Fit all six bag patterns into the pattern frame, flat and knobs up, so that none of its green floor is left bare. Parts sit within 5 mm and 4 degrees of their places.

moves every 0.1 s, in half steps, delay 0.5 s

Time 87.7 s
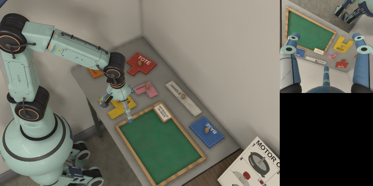C554 R471779438500600500454500589142t500418647i571541647m429541647e392681446

hold
B502497500
B508491500
B515482500
B521475500
B524472500
B523473500
B520477500
B514484500
B507492500
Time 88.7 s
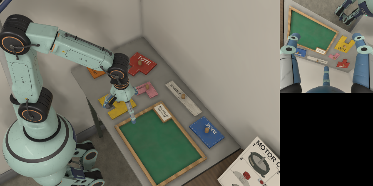C554 R479778435500600500454500589142t500418647i571541647m429541647e400681442

hold
hold
hold
hold
hold
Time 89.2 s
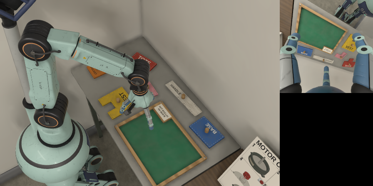C554 R493779429500600500454499589142t500418647i571541647m429541647e414681437

hold
hold
R501504501500502500500t500509500i492495500m508495500
R507512502500504500500t500512500i490494500m510494500
R527528505500516500500t500511500i491495500m509495500
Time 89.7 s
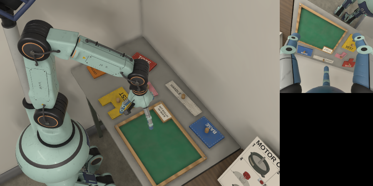C554 R492779430500600500454500589142t500418647i571541647m429541647e413681437

R551542510500532500500t500508499i491495499m509495499
R583560518500550500500t500506500i491495500m509495500
R607574523500562500500t500505500i491495500m509495500
R622586528500570497500t500506500i490494500m510494500
R631592528500574497500t500507500i490494500m510494500
R634596528500576497500t500508500i490494500m510494500
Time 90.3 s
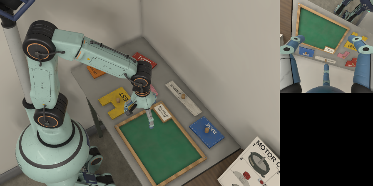C554 R500786431500600500471500596116t500433647i557533647m443533647e421683437

R634596528500574497500t500508500i490494500m510494500
R634596531500574497500t500508500i490494500m510494500
R631594528502574496500t500508500i489494500m511494500
R617588525500568494500t500508500i489494500m511494500
R597578521500560494500t500512500i489494500m511494500
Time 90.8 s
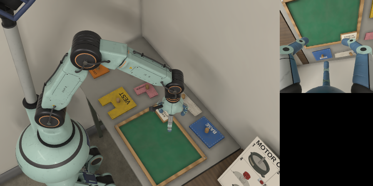C554 R535810438499600500538501593087t500444647i542524647m458524647e458700438

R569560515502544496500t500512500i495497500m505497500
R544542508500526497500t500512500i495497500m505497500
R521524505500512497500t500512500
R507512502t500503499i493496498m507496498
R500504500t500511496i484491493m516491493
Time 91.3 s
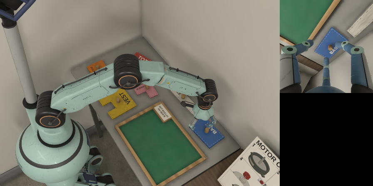C554 R564831444499600500582501557056t500456647i528516647m472516647e485734441

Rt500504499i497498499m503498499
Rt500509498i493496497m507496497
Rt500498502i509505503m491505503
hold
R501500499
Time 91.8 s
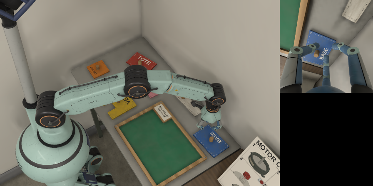C554 R569838445500600500588500547024t500474645i515509643m485509643e489744441

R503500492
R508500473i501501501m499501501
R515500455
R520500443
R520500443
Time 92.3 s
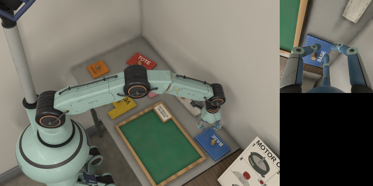C554 R570838445500600500588500547035t500474646i522513646m478513646e489744441

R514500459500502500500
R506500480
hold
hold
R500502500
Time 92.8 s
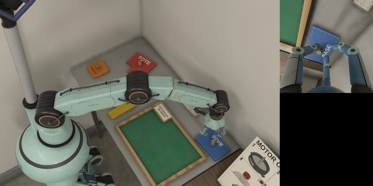C554 R574838432500600500589500546037t500473646i523513647m477513647e491748435

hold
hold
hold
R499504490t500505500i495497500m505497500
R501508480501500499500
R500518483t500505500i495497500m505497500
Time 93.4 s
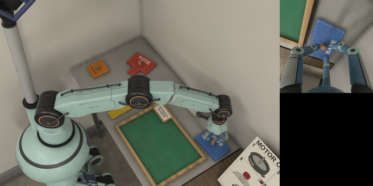C554 R574838431500600500589500546037t500473646i523513647m477513647e491750433

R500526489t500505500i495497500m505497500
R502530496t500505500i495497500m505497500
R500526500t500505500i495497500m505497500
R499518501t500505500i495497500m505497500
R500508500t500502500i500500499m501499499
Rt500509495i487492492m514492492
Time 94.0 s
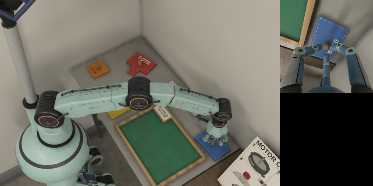C554 R574842427500600501589499546024t500480646i517510647m483510647e492752431

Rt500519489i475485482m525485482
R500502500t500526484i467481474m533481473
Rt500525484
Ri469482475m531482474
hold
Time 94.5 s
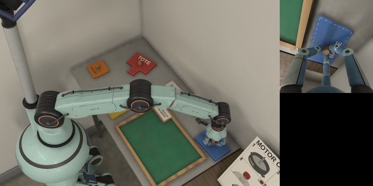C554 R574846427501600501589499546016t500484647i514508647m486508647e492754431

hold
R497484500
R493466501500504500500
R476444509500516500500
R453436517500530500500
R424450528500546500500
R401474535499558501500
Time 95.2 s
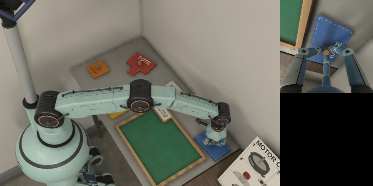C554 R574844427501600501589499546013t500485645i512508646m488508646e492753431

R386488542500566503500
R378494546501570501500
R376498546501570501500
R373500546500570503500
R374500544500570503500
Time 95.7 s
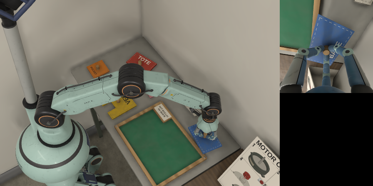C554 R558833433501600500599499514013t500486645i512508646m488508646e482728436

R376498546501570501500
R378498543501570501500
R387498541500566503500
R406500534500558503500
R430502525501544501500
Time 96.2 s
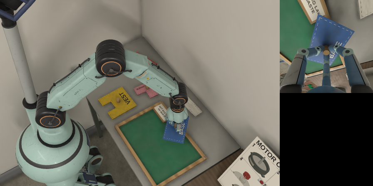C554 R525833446501600499586499450013t500486645i512508646m488508646e465707443

R459510514501528501500
R481520507501512501500
R494530503
R499532501
R500524500
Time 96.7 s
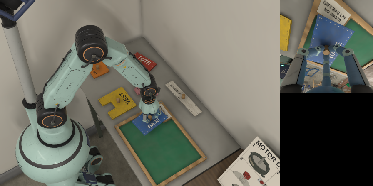C554 R497833456501600499546499411013t500486645i512508646m488508646e451697447

R500512500
R500506500
R501504501
hold
hold
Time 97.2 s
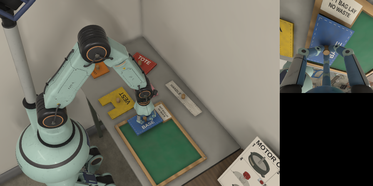C554 R495840457500600500541500409013t500486645i512508646m488508646e455700449

hold
R499502499500502500500
R499506499497504500500
R500510500
R500510500
R500510500
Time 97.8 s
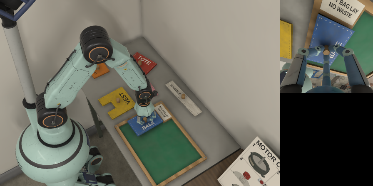C554 R495841457500600500541500409013t500486645i512508646m488508646e456701450

R500510500
R500508503
R501506507
R501506507
R501506504
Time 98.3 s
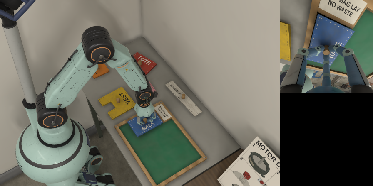C554 R495843457500600498540499408013t500486645i512508646m488508646e458702450

hold
R501502501
hold
hold
Rt500516491i479487486m522486485
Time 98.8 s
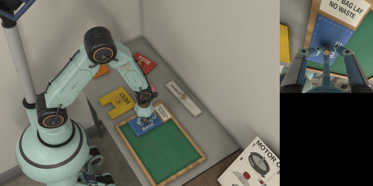C554 R495845458500600498540499408013t500486645i512508646m488508646e460704451

R501502501t500504498i494497497m506496497
Rt500499500i501501500m499501500
R501500501t500497500i503502500m498502500
R500490500t500494500i506503500m494503500
R500474500t500489500i510505500m491505499
R500456500t500492501i508504501m492504500
R497448503m496502500
R484462512i501500500
R468484527
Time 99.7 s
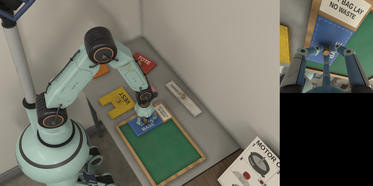C554 R495844459500600498540499408021t500482646i515510646m484510647e459703451

R448496549501496501500
R427500569501494501500
R410500582503494500500
R401498591503494500500
R407500582501496501500
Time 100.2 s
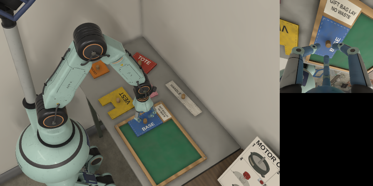C554 R491835462500600498540498408037t500474647i523513647m477514646e450697451

R422500571501496501500
R443502554
R464506534503498503500
R481516515
R494522505
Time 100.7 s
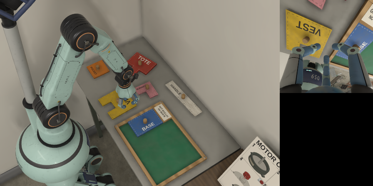C554 R468835483501600499544499410037t500474647i522513646m477514646e440694460

R499520501
R500512500
hold
hold
hold
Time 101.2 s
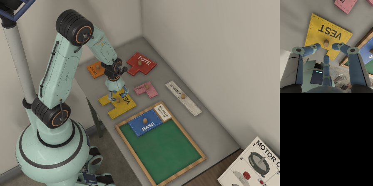C554 R460838492500600500546500411037t500474647i522513646m477514646e438695466

R500510500t500505500i496498500m504498500
R499520499499500499500
R499526499t500505500i496498500m504498500
R499528501t500505500i496498500m504497500
R500524500t500505500i496498500
R500518500t500505500i496497500m504497500
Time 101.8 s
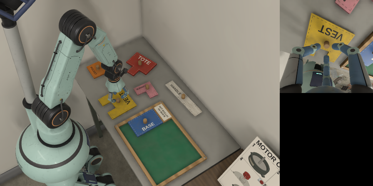C554 R459840492500600500546500411035t500475647i522513646m478513646e440697467

R500510500t500505500i496497500m504498500
R500504500t500500499i501500500m504498500
Rt500499499m504498500
Rt500506497i492495496m506496497
Rt500515494i481489490m516491490
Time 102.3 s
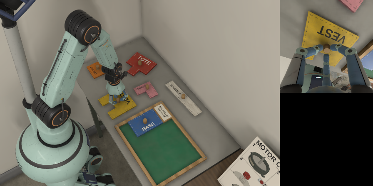C554 R459847492500600499546499411021t500483647i516510647m483509646e444701472

Rt500518491i477487486m520489486
R500500500t500519490i476486484m522487484
Rt500519490
hold
hold
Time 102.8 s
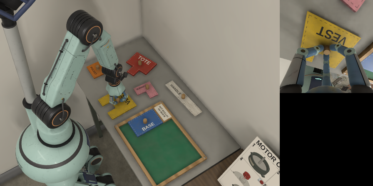C554 R459847491500600499546499411015t500485646i515509646m487507646e444701472

R500484500
R501466499
R504446496
R510438490
R528454477t500520489i474484482m523487484
R548476460t500522487i472483479m526486481
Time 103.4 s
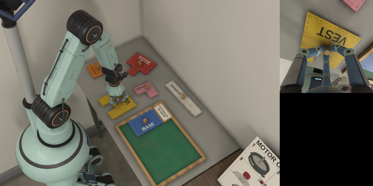C554 R460846492500600499546499411014t500486646i514509646m488507646e443701471

R574490441t500524485i469481476m528484478
R591498428499502499500t500525484i468480474m529483476
R600500419
R606500414499502499500
R606500411
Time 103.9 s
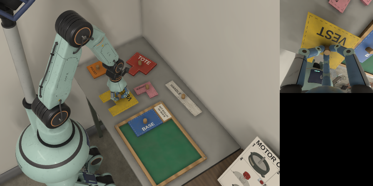C554 R467834485500600500546500411013t500487646i514509646m488507646e438693461

R606500414499502499500
R606500414
R604500415499502499500
R594502422
R580504433499502499500
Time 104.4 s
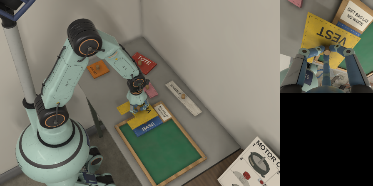C554 R492833464500600500545500410013t500487645i514509646m488507645e450696451

R558512454
R538520470
R519530485m529484477
R504532496
R500524500
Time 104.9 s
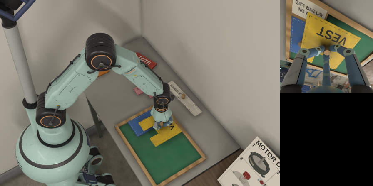C554 R518834442500600501543501410013t500487645i514509646m488507645e463704441

R499512501
R499504501
R500502500
R500502500
hold
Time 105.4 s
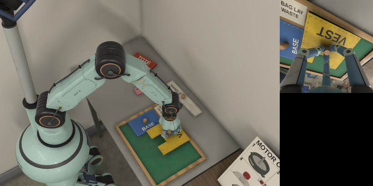C554 R523841438500600500543500410013t500487645i514509646m488507645e469710439

hold
hold
R500500500501502499500
R499502501502502496500
R497504500502502496500
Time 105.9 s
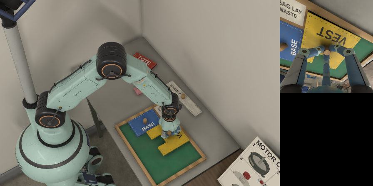C554 R523842438500600500543500410013t500487645i514509646m488507645e469711439

R497506500
R499508501m529485478
R500510500
R501510501
R501506507
R501504510
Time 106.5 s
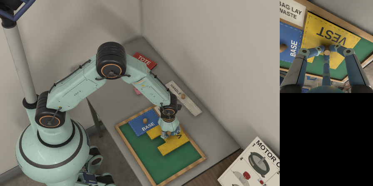C554 R522843438503600501542500409013t500487645i514509646m488507645e469710439

R500504506
R501504501
hold
hold
R500502503t499523486i470482477m527485481
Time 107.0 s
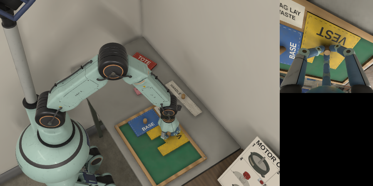C554 R523845439503600501541500409013t500487645i514509646m488508645e470712440

R500504503t500511495i485491492m513493493
Rt500499500i501500500m500500501
R500500500t500497500i502501500m498501500
R500490500t500495500i504501500m497502500
R500474500t500489500i508504500m492504499
R500456500t500490501i508503500m491505500
R498446504i504502500m493503500
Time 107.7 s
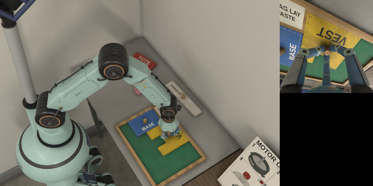C554 R523845439503600501541500409017t500486646i515511647m486509647e471712440

R494462520500502500500i501500500m497501501
R488482539500504503500
R478496567500508503500t500499500
R469500592500512500500
R460500612500514500500
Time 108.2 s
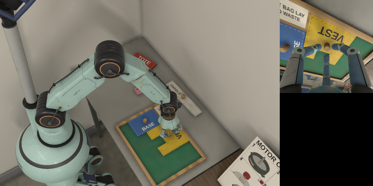C554 R523837440503600501542500409036t500475646i523514647m478514646e466707440

R457500623500514503500
R457500629500514503500
R455500630501514501500
R455500630501514501500
R457500626501514501500
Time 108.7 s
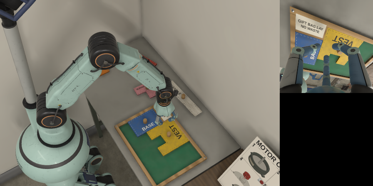C554 R516835460502600500533500406037t500474646i523514647m477514647e461705449

R460502615501514501500
R466502595501512501500
R475502570501510501500
R485506545
R494516522
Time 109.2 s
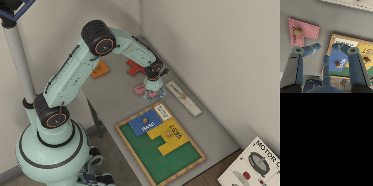C554 R504835496501600499521499402037t500474646i523513647m477513647e456706466

R498522507
R500520500
R500510497
hold
R500502500
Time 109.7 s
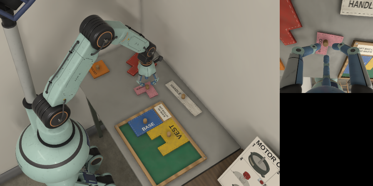C554 R498837513500600499514499401037t500474646i523513647m477513647e454710474

hold
R500500500
R500500500t500504500i496497500m505497500
R499508499
R497516500t500504500i496497500m505497500
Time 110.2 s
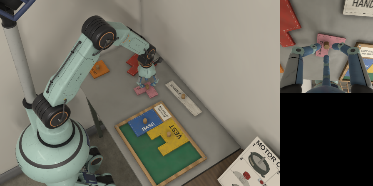C554 R498839513500600500514500401037t500474646i523513647m477513647e455712475

R497524500t500504500i496498500m505497499
R497526500500502497500t500504500i496498500m505497499
R500522500t500504500i496498500m505497500
R500516500500500500500t500504500i496497500
Rt500504500i495497500m504498500
R500504500t500501500i498499499m502499499
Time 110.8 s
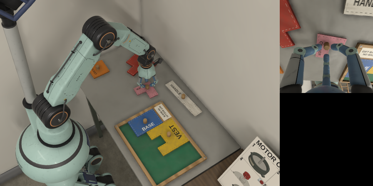C554 R498842513500600500514500401027t500478646i519511647m482511647e456713476

R500502500t500510495i486492492m514492491
Rt500519489i475486482m526485481
Rt500526484i468482474m532482474
Rm531482475
Rt500524485
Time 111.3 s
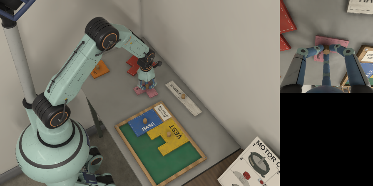C554 R498846513501600500513500401017t500483647i515508647m487508647e458715478

Rm530483476
hold
hold
R501484499500498500500
R500466494500494500500
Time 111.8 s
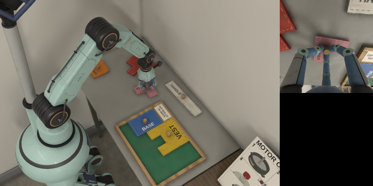C554 R498846513501600500513500401013t500485645i513508646m489507645e458715478

R500448483500480500500
R501438469500464500500
R501454449499444501500
R502478435499426501500
R504492425499416501500
R504498419499414501500
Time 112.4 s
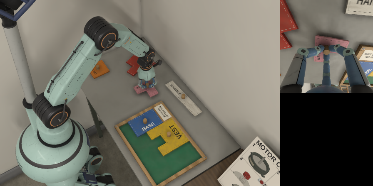C554 R498842512501600500517500401013t500485645i513508646m489507645e455711474

R502500418499412501500
R502500418499412501500
R504500417500412500500
R502500415500410500500
R504498417497410500500
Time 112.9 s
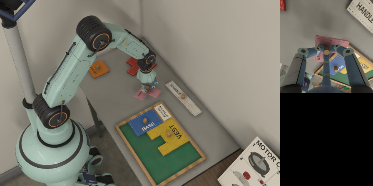C554 R498833495501600500572500431013t500485645i513508646m489507645e453703464

R502500418497412500500
R502500418499412501500
R502500418499412501500
R502500418499412501500
R502500418500412500500
